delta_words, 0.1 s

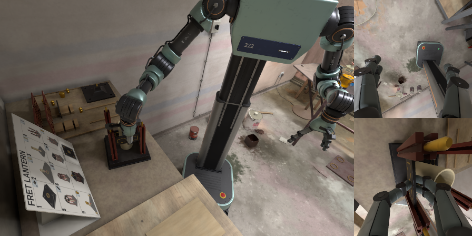R -142 653 582, -14 94 31, -34 -34 88, 2, tips 0 -10 145, 12 9 147, -12 9 147. L 655 614 585, 0 100 0, -99 0 16, 126, tips 0 75 145, 12 -74 147, -12 -74 147. Base. Camera 1669, 7 67 74, 99 -11 0

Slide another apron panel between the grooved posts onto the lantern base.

R right 1 down 24 tipaway 3 tipleft 1 close 2t500507497i500494498m500493497 L right 0 tipaway 0 B500500500
